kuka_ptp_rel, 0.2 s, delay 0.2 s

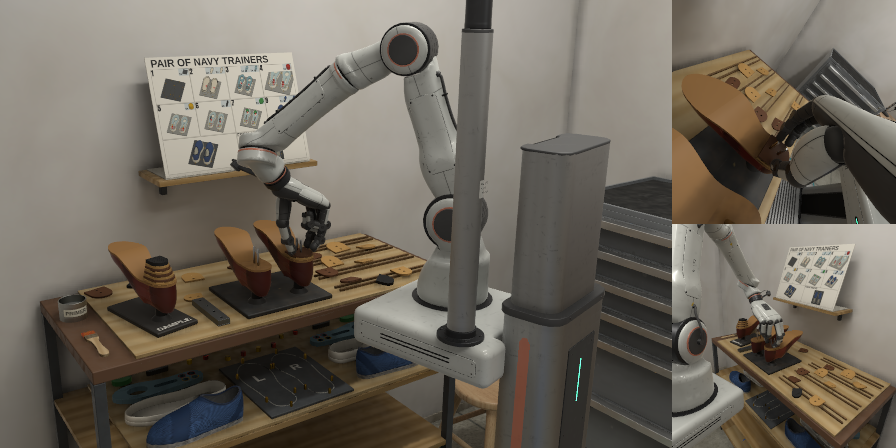R joints -22 12 118 -59 88 110, 485 31 147, 1 -1 -100, -14 -99 1, 36, tips 21 42 176, 33 98 177, 9 100 178, -14 59 83, -30 57 76. Torso joints 530. Base. Camera -719 1252 717, 64 -72 -29, -75 -67 0

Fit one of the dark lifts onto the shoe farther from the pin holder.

GRIP(51.1)
SET_index({index_x 0.3, index_y 1.1, index_z 0.7})
SET_ring({ring_x 0.1, ring_y -0.1, ring_z 2.1})
SET_little({little_x 0.2, little_y 0.6, little_z 1.6})
